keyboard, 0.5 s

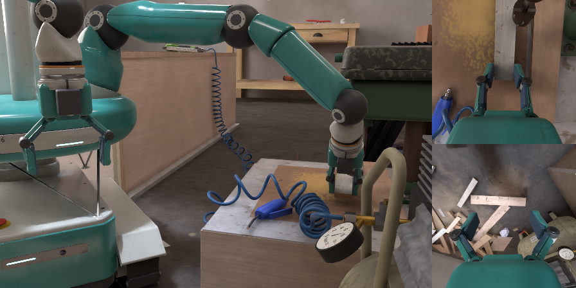R -228 174 612, 0 100 0, 88 0 47, 96. L 300 304 908, 16 87 47, 95 0 -31, 39. Camera 346, 0 22 98, 100 0 0

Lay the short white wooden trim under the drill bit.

L> d17 f16 s1 e1 l1 x9
